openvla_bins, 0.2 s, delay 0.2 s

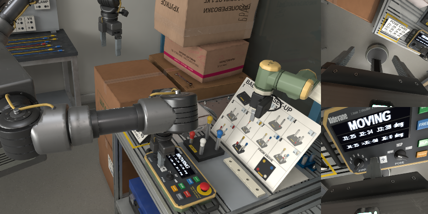R 2 215 1184, -6 85 53, 44 50 -75, 0. L -209 -247 1284, -6 85 53, 61 45 -65, 110. Base. Camera 862, 6 -85 -53

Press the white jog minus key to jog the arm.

128 127 127 128 128 128 0 128 128 128 128 128 128 255 128 128 128
